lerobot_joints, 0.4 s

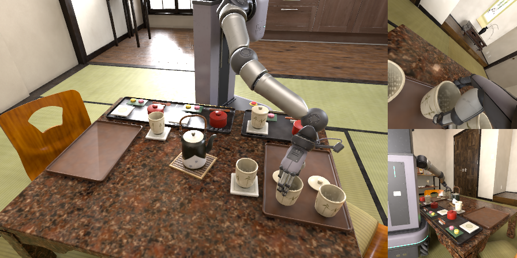R joints 53 47 119 44 34 75 -81, 521 -504 427, 0 1 -100, -9 -100 -1, 65, tips 13 2 105, 19 82 106, 5 77 105, -9 34 51. Torso joints 442. Base. Camera 632 -1063 996, -53 61 -58, 77 64 -3
{"j1.pos": 52.7, "j2.pos": 47.1, "j3.pos": 119.2, "j4.pos": 44.3, "j5.pos": 34.2, "j6.pos": 75.3, "j7.pos": -80.7, "grip.pos": 80, "thumb_x.pos": 13.1, "thumb_y.pos": 2.0, "thumb_z.pos": 104.7, "index_x.pos": 19.5, "index_y.pos": 81.8, "index_z.pos": 106.2, "middle_x.pos": 5.4, "middle_y.pos": 76.8, "middle_z.pos": 105.2, "ring_x.pos": -8.9, "ring_y.pos": 34.2, "ring_z.pos": 50.8, "t1.pos": 442.1, "forward.pos": 0.0, "left.pos": 0.0, "turn_left.pos": 0.0}

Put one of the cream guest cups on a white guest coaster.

{"j1.pos": 51.7, "j2.pos": 62.6, "j3.pos": 123.3, "j4.pos": 69.0, "j5.pos": 37.9, "j6.pos": 85.8, "j7.pos": -83.7, "grip.pos": 63, "thumb_x.pos": 12.8, "thumb_y.pos": 11.0, "thumb_z.pos": 105.1, "index_x.pos": 19.5, "index_y.pos": 80.6, "index_z.pos": 106.1, "middle_x.pos": 5.4, "middle_y.pos": 68.7, "middle_z.pos": 104.2, "ring_x.pos": -8.8, "ring_y.pos": 35.2, "ring_z.pos": 48.8, "t1.pos": 441.7, "forward.pos": 0.0, "left.pos": 0.1, "turn_left.pos": 0.0}
